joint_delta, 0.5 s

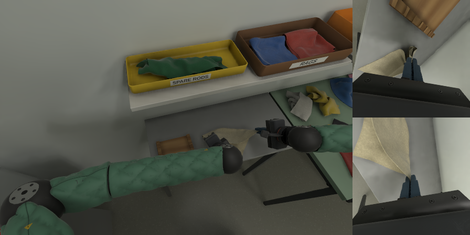R joints 68 58 -96 127 28 -63 -4, 673 -204 80, 60 12 -80, 80 -4 59, 2. L joints 70 36 -99 123 27 -80 -151, 666 20 81, 60 -8 -79, 75 40 53, 2. Torso joints 705. Base. Camera 417 211 748, 52 -9 -85, -21 -98 -3

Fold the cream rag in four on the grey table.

R429506490527311480577499 L455490464522351447549498 B500500500
